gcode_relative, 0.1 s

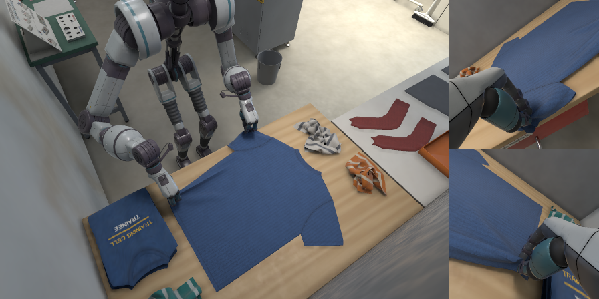R 595 -394 855, 0 0 -100, 100 -5 0, 1, tips 21 50 154, 29 73 154, 6 69 155. L 484 99 858, 1 0 -100, -100 6 -1, 0, tips 22 -47 154, 32 -63 155, 7 -61 154. Base. Camera 1143 -495 1971, -46 32 -83, 57 82 0

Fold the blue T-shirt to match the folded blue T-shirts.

T1 G91 G1 X0.0 Y0.0 Z0.5 A0.0 B0.0 C0.0 S0.0
T2 G91 G1 X1.1 Y-0.3 Z2.0
